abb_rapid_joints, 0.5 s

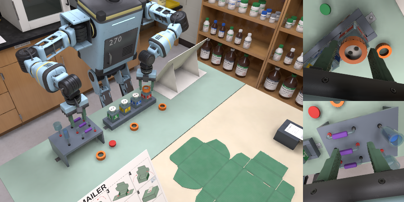R joints 97 79 -82 91 88 -91 13, 427 -539 206, 0 -1 -100, -2 -100 1, 50. L joints 109 0 -112 93 -85 68 39, 381 -61 117, 0 0 -100, 78 62 -1, 58. Torso joints 493. Base. Camera 1244 -887 1044, -53 54 -65, 70 71 2
T_ROB_R: MoveAbsJ [96.8,78.6,-82.2,90.6,88.4,-91.3,12.9], vmax, fine, tool0;
T_ROB_R: g_MoveTo 50.1;
T_ROB_L: MoveAbsJ [109.1,0.4,-111.6,93.4,-85.1,68.0,39.4], vmax, fine, tool0;
T_ROB_L: g_MoveTo 58.0;
Set_torso [492.9];
Set_base [0.0,0.0,0.0];

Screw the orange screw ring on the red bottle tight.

T_ROB_L: MoveAbsJ [109.2,0.4,-111.7,93.5,-85.1,67.8,51.2], vmax, fine, tool0;
T_ROB_L: g_MoveTo 36.6;
Set_base [0.2,0.2,0.0];
